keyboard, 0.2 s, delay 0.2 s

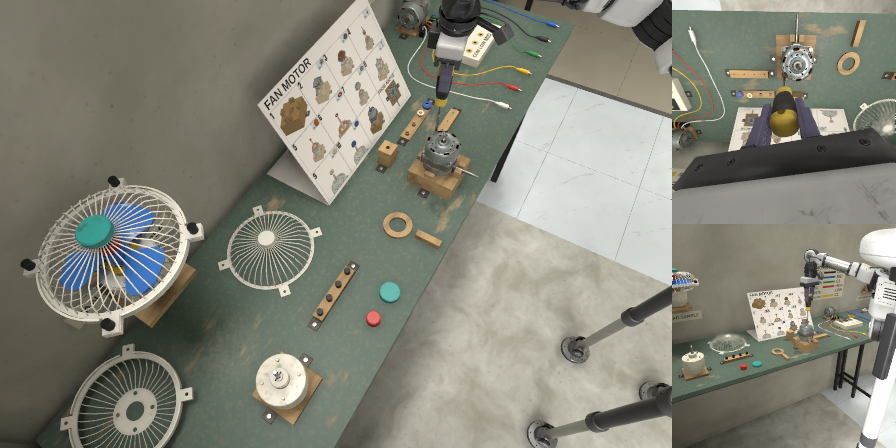R 181 641 696, 0 100 1, -32 1 -95, 31. Base. Camera 913, -5 87 50, 100 6 0

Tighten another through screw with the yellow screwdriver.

> e25 x10
